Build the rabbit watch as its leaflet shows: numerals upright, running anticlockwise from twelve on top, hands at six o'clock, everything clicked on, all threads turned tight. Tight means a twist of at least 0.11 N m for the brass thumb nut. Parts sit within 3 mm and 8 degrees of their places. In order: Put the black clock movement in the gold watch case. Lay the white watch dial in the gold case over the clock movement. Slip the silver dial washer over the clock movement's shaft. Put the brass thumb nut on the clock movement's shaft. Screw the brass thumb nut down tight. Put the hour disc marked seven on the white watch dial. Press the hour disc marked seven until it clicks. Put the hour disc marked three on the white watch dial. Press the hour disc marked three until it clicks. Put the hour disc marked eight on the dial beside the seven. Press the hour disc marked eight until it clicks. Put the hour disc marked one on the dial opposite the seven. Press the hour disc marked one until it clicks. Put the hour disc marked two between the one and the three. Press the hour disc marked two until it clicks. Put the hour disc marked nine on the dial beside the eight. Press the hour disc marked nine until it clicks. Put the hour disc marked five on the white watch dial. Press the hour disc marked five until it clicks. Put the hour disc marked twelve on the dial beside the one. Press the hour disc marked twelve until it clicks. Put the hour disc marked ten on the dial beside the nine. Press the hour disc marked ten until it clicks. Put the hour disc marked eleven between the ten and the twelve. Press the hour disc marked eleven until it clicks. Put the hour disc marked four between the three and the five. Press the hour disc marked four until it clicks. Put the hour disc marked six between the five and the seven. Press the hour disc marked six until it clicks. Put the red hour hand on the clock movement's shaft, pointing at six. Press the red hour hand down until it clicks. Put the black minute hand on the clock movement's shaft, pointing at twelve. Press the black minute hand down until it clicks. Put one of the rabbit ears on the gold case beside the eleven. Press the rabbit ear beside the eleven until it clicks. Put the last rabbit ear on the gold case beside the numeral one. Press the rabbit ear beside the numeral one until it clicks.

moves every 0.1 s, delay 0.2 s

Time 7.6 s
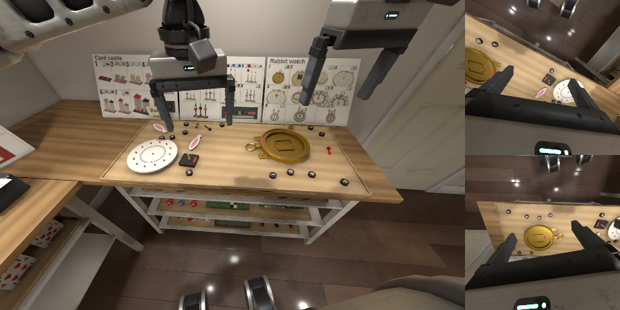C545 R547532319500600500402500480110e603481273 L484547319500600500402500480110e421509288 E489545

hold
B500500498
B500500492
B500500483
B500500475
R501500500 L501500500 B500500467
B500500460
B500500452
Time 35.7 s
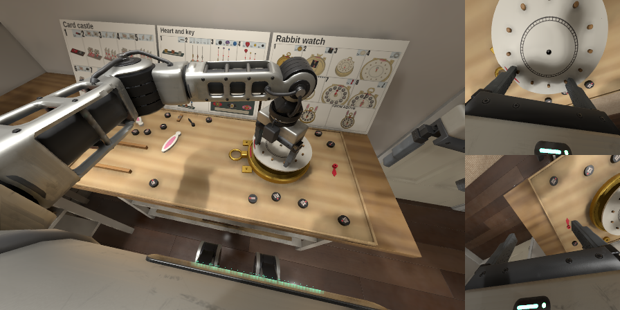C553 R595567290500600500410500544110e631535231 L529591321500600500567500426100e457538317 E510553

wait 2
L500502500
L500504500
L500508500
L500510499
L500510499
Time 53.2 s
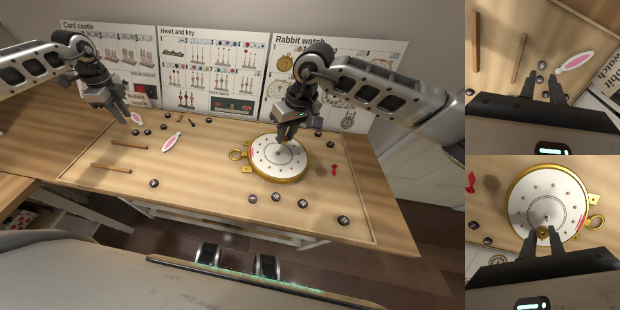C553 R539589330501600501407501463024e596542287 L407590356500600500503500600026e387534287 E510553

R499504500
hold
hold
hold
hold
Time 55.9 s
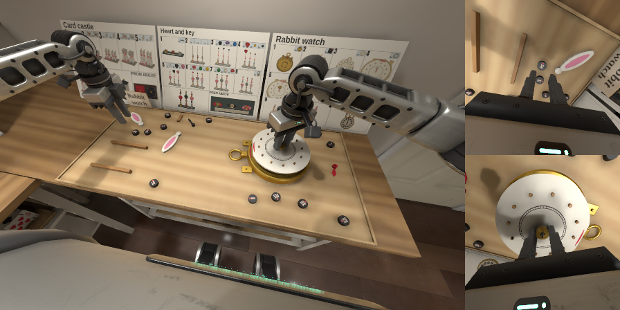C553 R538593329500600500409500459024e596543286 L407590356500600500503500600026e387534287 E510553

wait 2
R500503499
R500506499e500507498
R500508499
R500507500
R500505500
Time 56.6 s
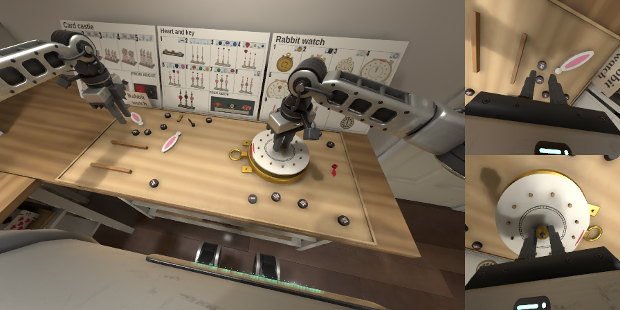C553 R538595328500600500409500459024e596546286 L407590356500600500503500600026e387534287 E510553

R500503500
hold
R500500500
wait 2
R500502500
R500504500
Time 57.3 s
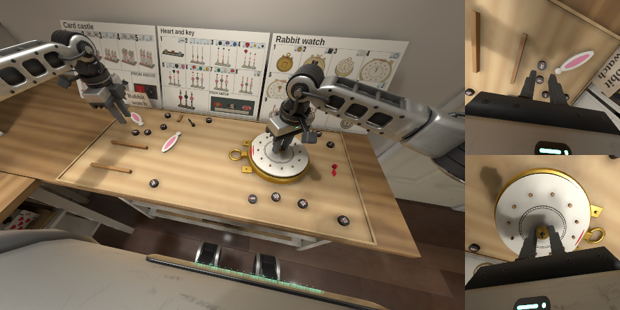C553 R538597329500600500409500459024e596546286 L407590356500600500503500600026e387534287 E510553

R500504500
R500504500
R500504500
R500503500
hold
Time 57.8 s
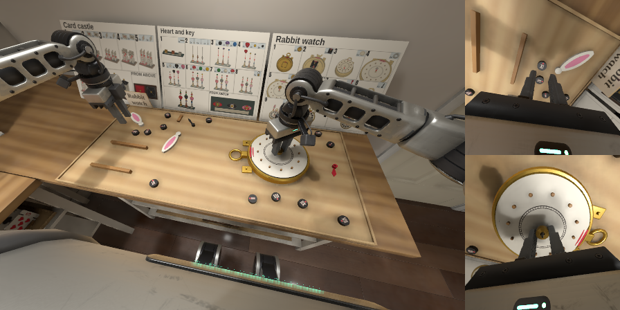C553 R538599328500600500409500459024e596547285 L407590356500600500503500600026e387534287 E510553

hold
R500501500500522500500
R500501500500544500500
R500501500500553500500
R500501500500555500500
R500501500500556500500
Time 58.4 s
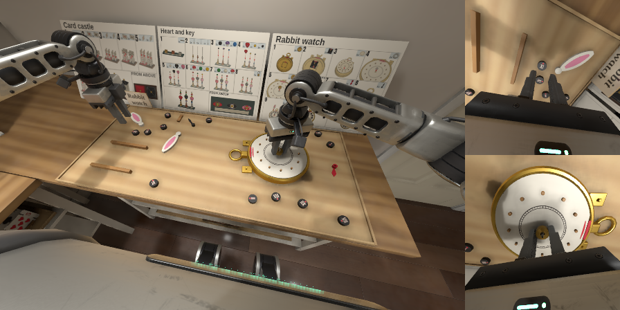C553 R538600329500600500400500491024e596548285 L407590356500600500503500600026e387534287 E510553

R500501500500556500500
R500501500500557500500
R500501500500557500500e497512497
R500501500500556500500
R500501500500556500500
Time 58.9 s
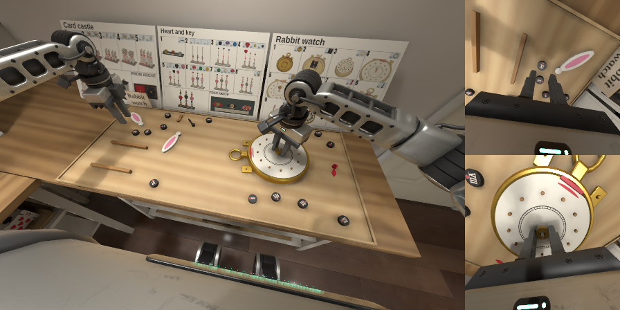C553 R538600329500600500444500583024e595552284 L407590356500600500503500600026e387534287 E510553

R500501500500557500500
R500501500500557500500e499503499
R500501500500556500500
R500501500500556500500e500502499
R500501500500557500500e501498501
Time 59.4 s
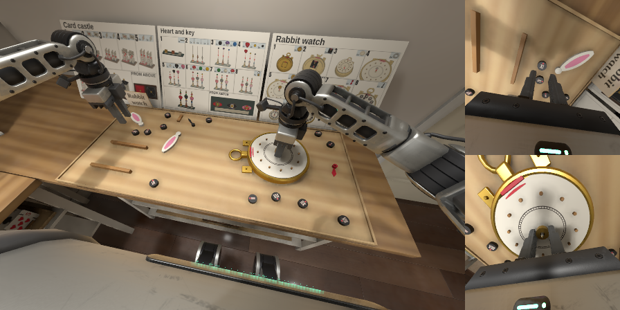C553 R538600329500600500546500589024e593557283 L407590356500600500503500600026e387534287 E510553

R500501500500557500500
R500501500500556500500e500499500
R500501500500556500500
R500501500500557500500
R500501500500557500500e500499501
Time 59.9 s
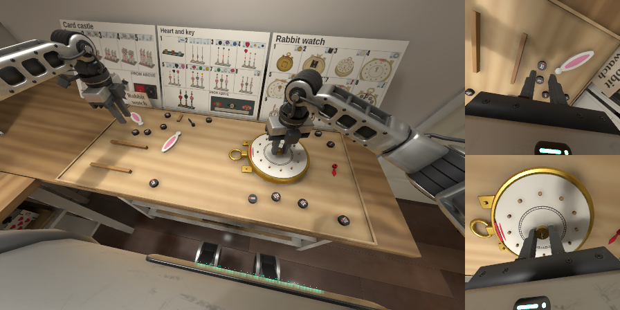C553 R538600328500600500600500502024e593557283 L407590356500600500503500600026e387534287 E510553

R500501500500556500500
R500500500500556500500e500501500
R500500500500557500500e501497501
R500501500500556500500
R500500500500552500500
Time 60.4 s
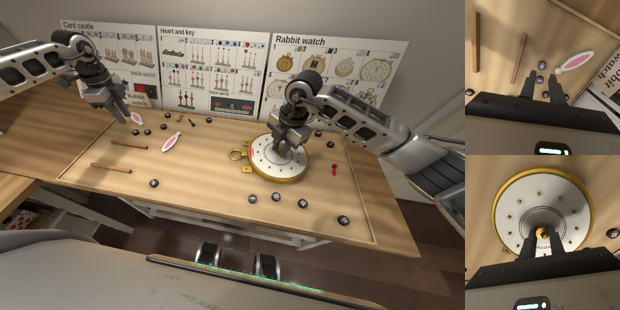C553 R538600328500600500549500413024e593558283 L407590356500600500503500600026e387534287 E510553

R500500500500544500500
R500500500500526500500
hold
hold
hold
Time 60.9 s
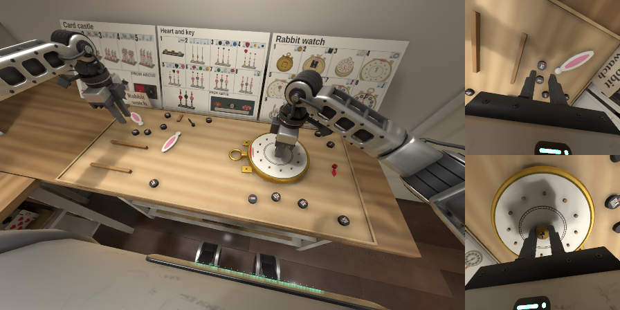C553 R538600328500600500467500406024e592560282 L407590356500600500503500600026e387534287 E510553

R500501500500500500511
hold
hold
hold
hold
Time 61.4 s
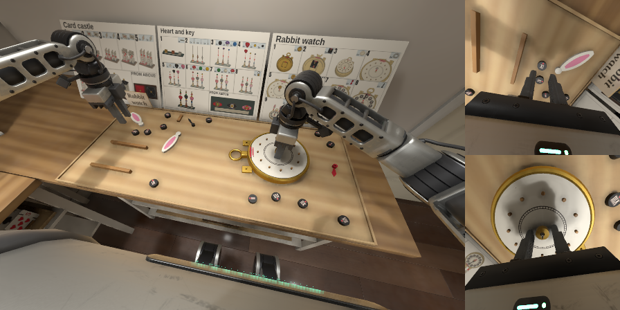C553 R538600328500600500467500406035e592560282 L407590356500600500503500600026e387534287 E510553

hold
R500500500500479500500
R500500500500458500500
R500500500500450500500
R500500500500448500500
R500500500500446500500
R501499501500446500500
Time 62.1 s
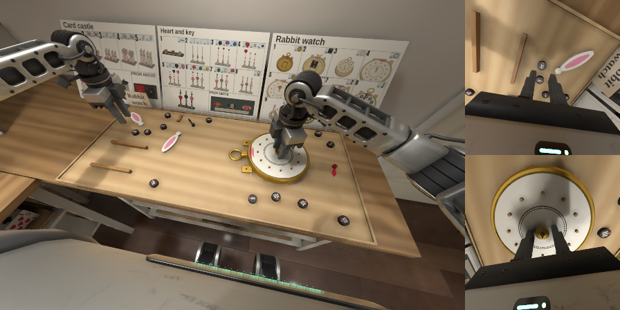C553 R538600329500600500527500404035e593557283 L407590356500600500503500600026e387534287 E510553

R500500500500446500500
R500500500500446500500
R500500500500446500500
R500500500500446500500
R500500500500446500500
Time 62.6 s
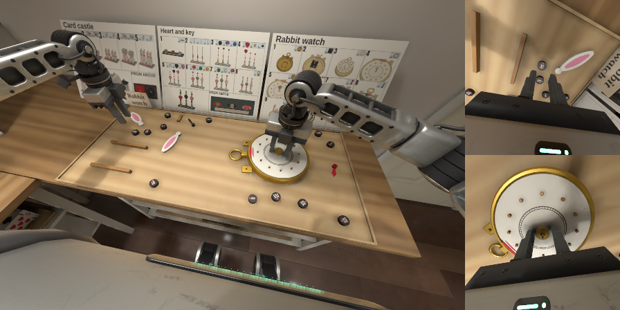C553 R538600329500600500596500473035e595552284 L407590356500600500503500600026e387534287 E510553

R500499500500446500500
R500500500500446500500
R500500500500446500500
R501500500500446500500
R500500500500446500500
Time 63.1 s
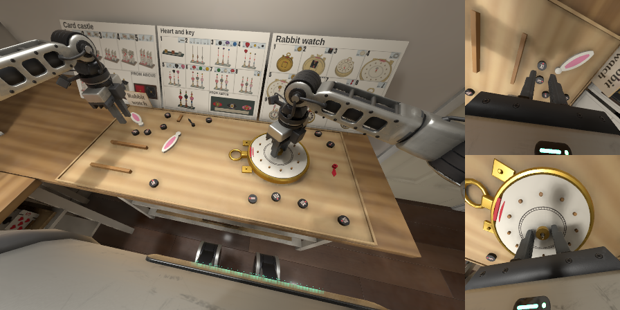C553 R538600329500600500565500576035e596547285 L407590356500600500503500600026e387534287 E510553

R500500500500445500500
R500500500500445500500
R500500500500446500500
R499500500500446500500
R500500500499446500500
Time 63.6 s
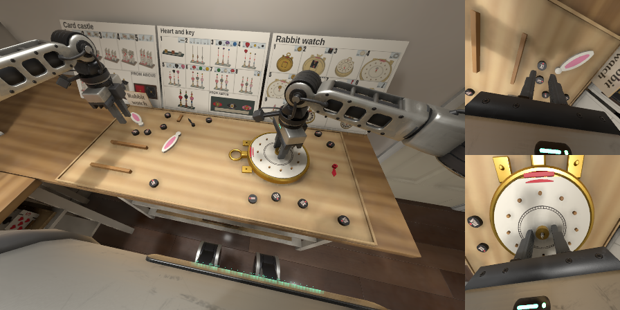C553 R538600329500600501467500595035e596544286 L407590356500600500503500600026e387534287 E510553

R500500500500446500500
R500500500500446500500
R500500500500447500500
R500499500500451500500
R500500500500458500500
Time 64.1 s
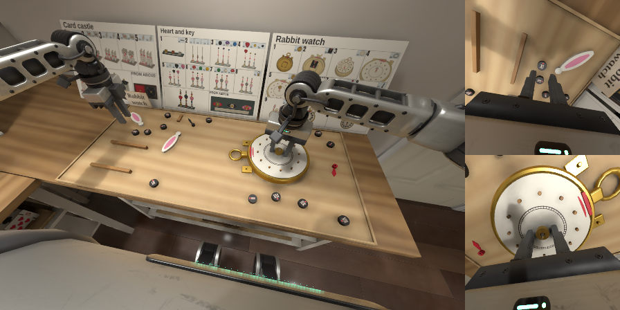C553 R538600329500600500402500521035e597541286 L407590356500600500503500600026e387534287 E510553

R500500500500475500500
hold
R500500500
hold
R500500500500500500465
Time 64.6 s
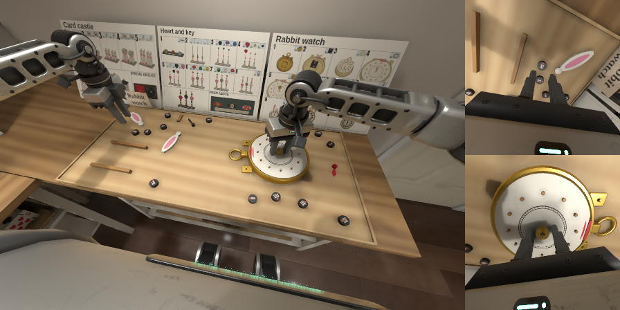C553 R538600329500600500402500481035e597540287 L407590356500600500503500600026e387534287 E510553

hold
hold
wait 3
R500500500500521500500
R500500500500541500500
R500500500500550500500
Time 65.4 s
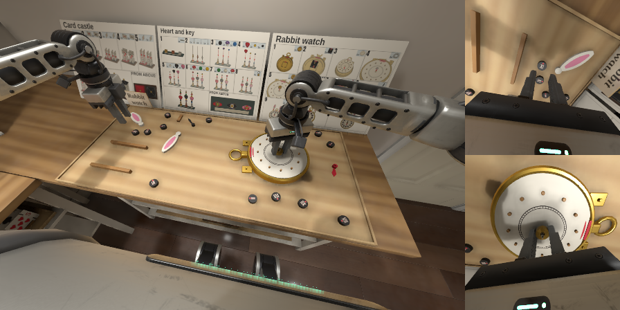C553 R538600329500600500402500481024e597540287 L407590356500600500503500600026e387534287 E510553

R500500500500553500500
R500500500500554500500
R500500500500554500500
R500500500500554500500
R500500500500554500500
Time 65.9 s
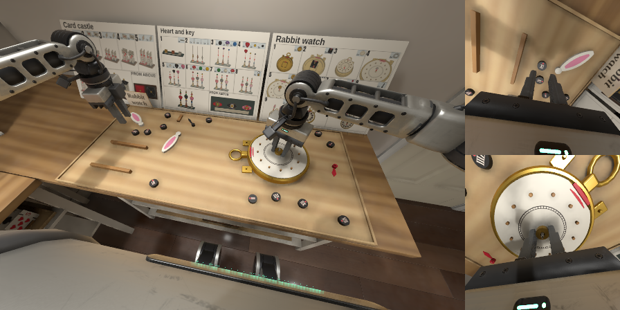C553 R538600328500600500433500574024e597543286 L407590356500600500503500600026e387534287 E510553

R500500500500553500500
R500500500500553500500
R500500500500554500500
R500500500500554500500
R500500500500554500500
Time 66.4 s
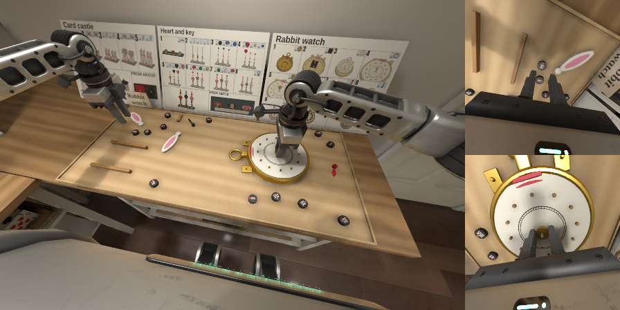C553 R538600328500600500518500598024e596545286 L407590356500600500503500600026e387534287 E510553

R500500501500554500500
R500500501500554500500
R500500500501554500500
R500500500501554500500
R500500500500554500500
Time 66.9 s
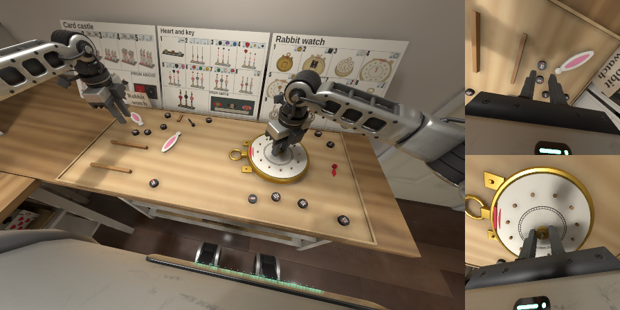C553 R538600328500600499597500526024e595550285 L407590356500600500503500600026e387534287 E510553

R500500501500554500500
R500500501500554500500
R500500500500554500500
R500500500500554500500
R500500500500554500500
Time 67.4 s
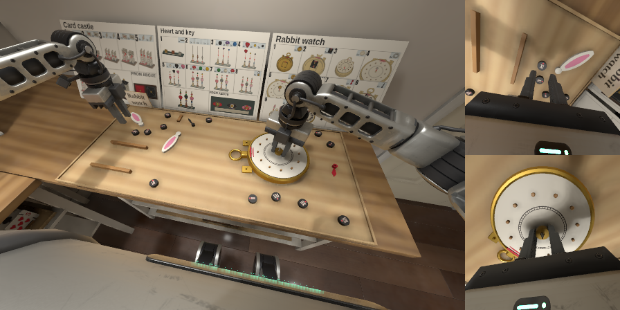C553 R538600329500600500579500438024e594553284 L407590356500600500503500600026e387534287 E510553

R500500500500553500500
R500500500500549500500
R500500500500541500500
R500500500500524500500
R500500500500508500500
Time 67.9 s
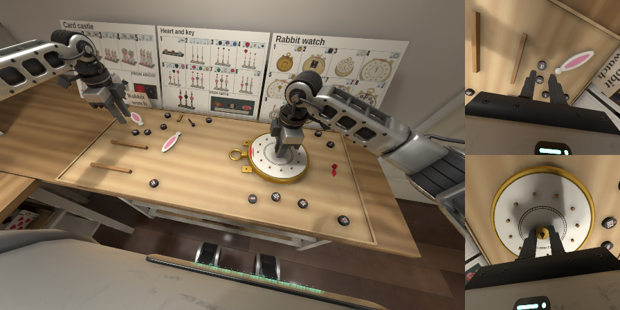C553 R538600329500600500491500400024e593558283 L407590356500600500503500600026e387534287 E510553

hold
hold
R500500500500500500511
hold
hold
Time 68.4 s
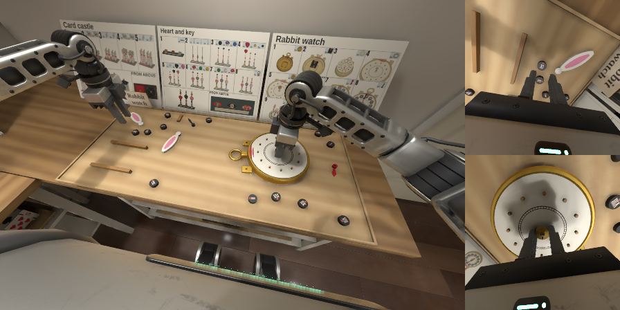C553 R538600329500600500470500405029e592559282 L407590356500600500503500600026e387534287 E510553

hold
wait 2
R500500500500479500500
R500500500500459500500
R500500500500450500500
R500500500500447500500
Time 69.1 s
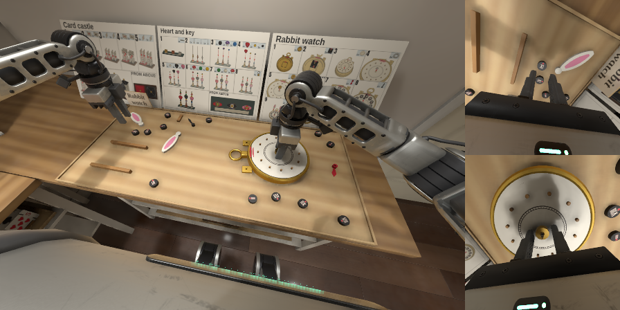C553 R538600328500600500491500400035e593558283 L407590356500600500503500600026e387534287 E510553

R500500500500446500500
R500500500500446500500
R500500500500446500500
R500500500500446500500
R500500500500446500500
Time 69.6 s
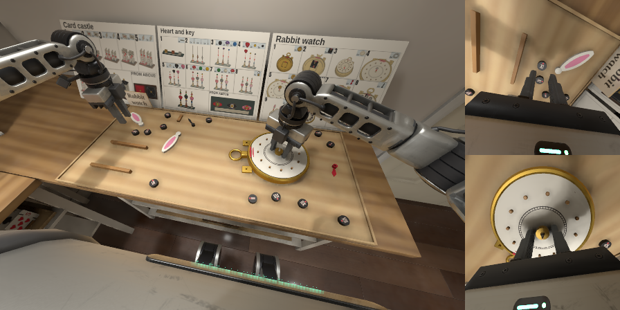C553 R538600329500600500579500439035e594553284 L407590356500600500503500600026e387534287 E510553

R500500500500446500500
R500500500500446500500
R500500500500446500500
R500499500500446501500
R500499500500446501500
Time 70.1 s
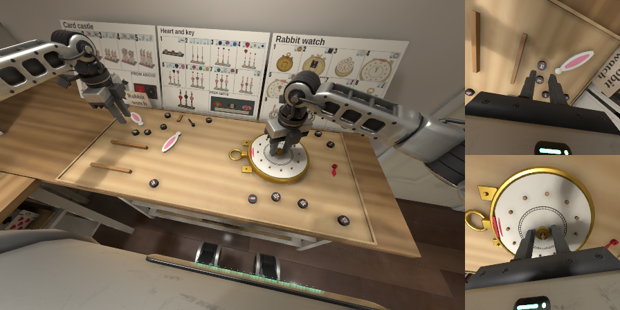C553 R538601329501600500589500546035e595548285 L407590356500600500503500600026e387534287 E510553

R500500500500446500500
R500500500500445500500
R500500500500445500500
R500500500500446500500
R500500501500446500500
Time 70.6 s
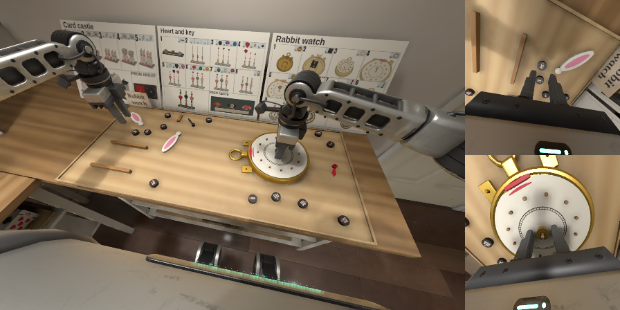C553 R538600328500600500515500599035e596545286 L407590356500600500503500600026e387534287 E510553

R500500500500446500500
R500500500500446500500
R500500500500446500500
R500500500500446500500
R500500500500447500500
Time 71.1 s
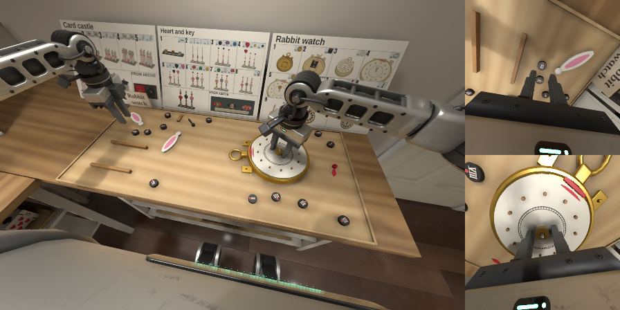C553 R538600329500600500417500556035e597542286 L407590356500600500503500600026e387534287 E510553

R500500500500451500500
R500500500500458500500
R500500500500475500500
hold
hold
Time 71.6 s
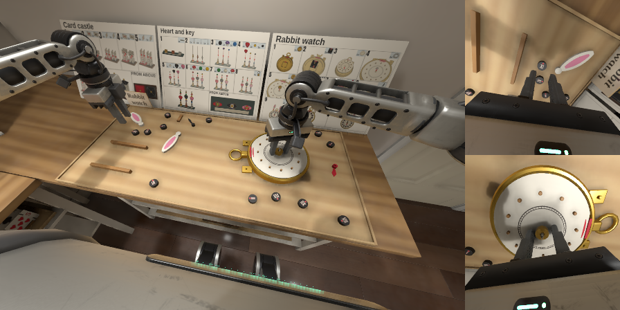C553 R538600329500600501402500481035e597540287 L407590356500600500503500600026e387534287 E510553

hold
R500500500500500500465
hold
hold
hold
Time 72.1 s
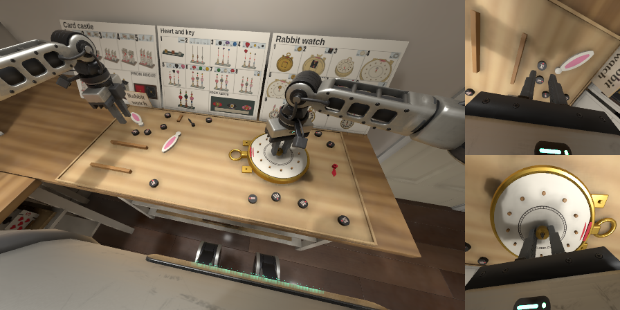C553 R538600329500600501402500478024e597540287 L407590356500600500503500600026e387534287 E510553

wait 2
R500500500500521500500
R500500500500542500500
R500500500500550500500
R500500500500553500500
R500500500500554500500
R500500500500554500500
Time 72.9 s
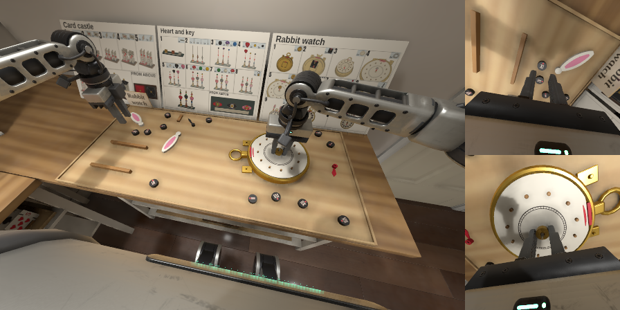C553 R538600329500600501408500538024e597542286 L407590356500600500503500600026e387534287 E510553

R500500500500554500500
R500500500500554500500
R500500500500554500500
R500500500500554500500
R500500500500555500500
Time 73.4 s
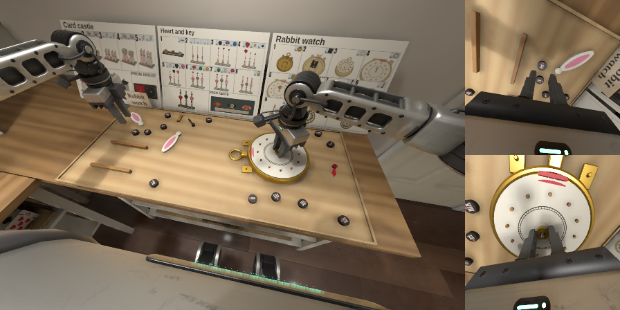C553 R538600329500600500475500597024e596544286 L407590356500600500503500600026e387534287 E510553

R500500500500555500500
R500500500500554500500
R500500500500554500500
R500500500500554500500
R500500500500554500500
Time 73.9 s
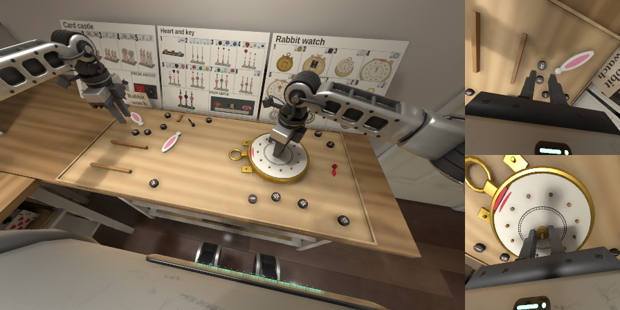C553 R538601328500600500578500563024e596548285 L407590356500600500503500600026e387534287 E510553

R500500500500554500500
R500500500500554500500
R500500501500554500500
R500500501500555500500
R500500500500555500500
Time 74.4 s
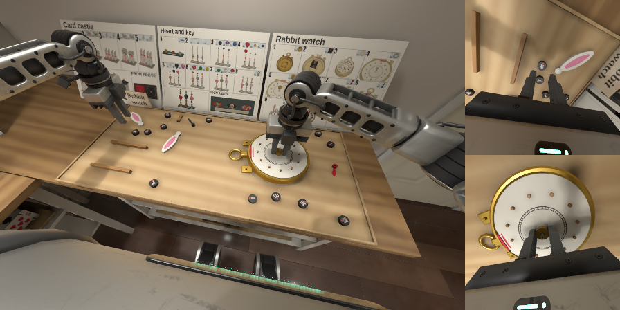C553 R538601328500600499597500476024e595551285 L407590356500600500503500600026e387534287 E510553

R500500500500554500500
R500500500500554500500
R500500500500553500500
R500500500500549500500
R500500500500542500500
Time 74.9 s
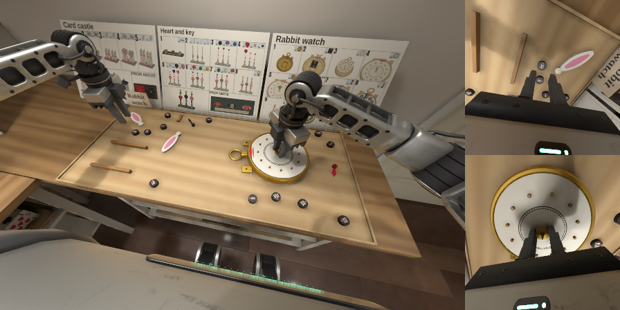C553 R538601329499600500528500404024e594556283 L407590356500600500503500600026e387534287 E510553

R500500500500525500500
hold
hold
hold
R500500500500500500511
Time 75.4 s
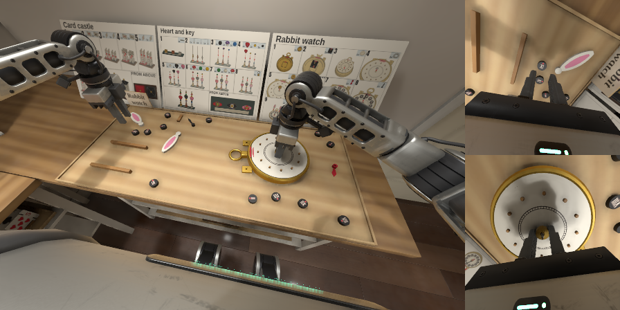C553 R538601329499600500469500405024e593559282 L407590356500600500503500600026e387534287 E510553

hold
hold
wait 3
R500500500500478500500
R500500500500456500500
R500500500500447500500
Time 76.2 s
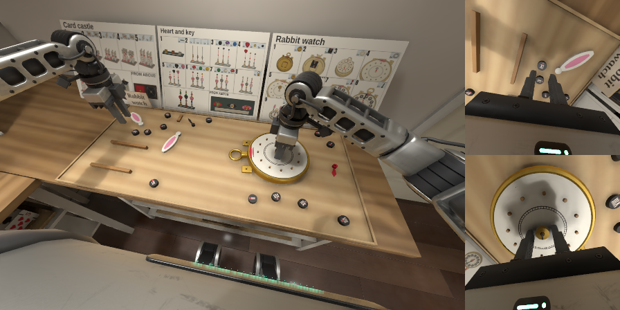C553 R538601329499600500473500404035e593558283 L407590356500600500503500600026e387534287 E510553

R500500500500445500500
R500499501500444500500
R500500500500443500500
R500500500500443500500
R500500499500443500500
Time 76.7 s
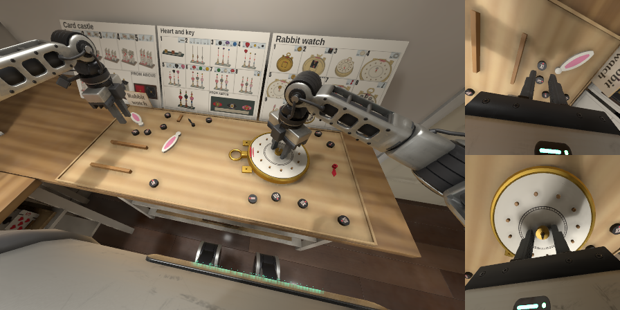C553 R538601329500600499560500420035e594554284 L407590356500600500503500600026e387534287 E510553

R500500500500444500500
R500500500500444501500
R500500500500443501500
R500500500500443500500
R500499500500443500500
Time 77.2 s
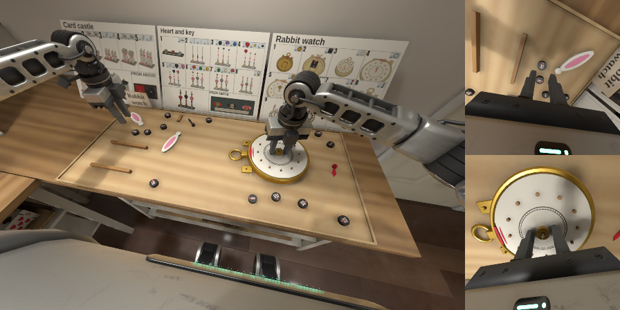C553 R538601329500600499596500526035e596549285 L407590356500600500503500600026e387534287 E510553

R500500500500443500500
R500500500500444500500
R500500500500444500500
R500500500500443500500
R500500500500444501500
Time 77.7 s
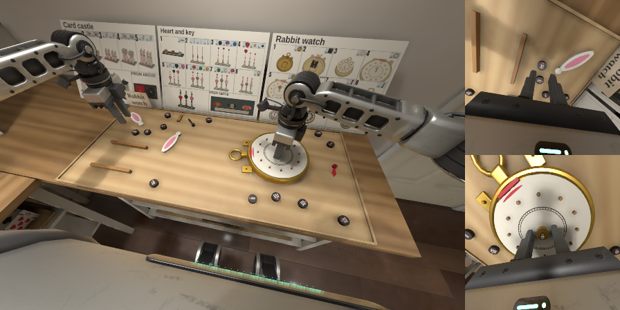C553 R538601329501600500532500595035e596545286 L407590356500600500503500600026e387534287 E510553

R500500500500449500500
R500500500500456500500
R500500500500474500500
R500500500500491500500
hold
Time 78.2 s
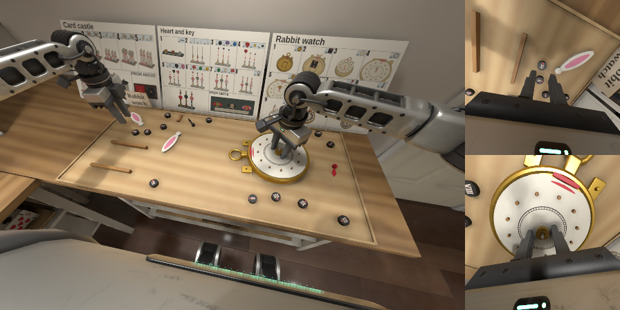C553 R538601328500600500435500576035e597542286 L407590356500600500503500600026e387534287 E510553

hold
R500500500500501500465
hold
hold
hold
